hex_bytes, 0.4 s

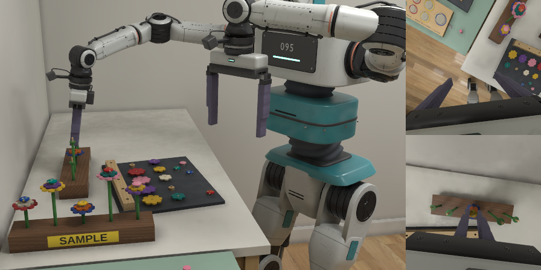R -390 480 1444, -15 99 -2, -18 0 98, 21. L 79 321 1085, 0 100 0, -75 0 66, 128. Camera 602, 0 30 95, 100 -1 0

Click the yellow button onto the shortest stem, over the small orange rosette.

7DF802916800800800E67800800800800800800000
